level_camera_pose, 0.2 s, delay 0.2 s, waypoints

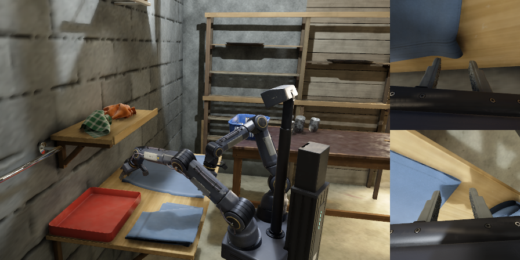R 53 726 1433, -24 97 -9, 42 2 -91, 46. L -382 727 1600, -52 77 38, -57 2 -82, 45. Base. Camera 770, 1 27 96, 100 -2 0
R513681608476597491542502409046 L404682650448577538443502418045 B500500500

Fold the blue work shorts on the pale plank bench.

R513688608476597492542503409046 L404688651449577539443503418045
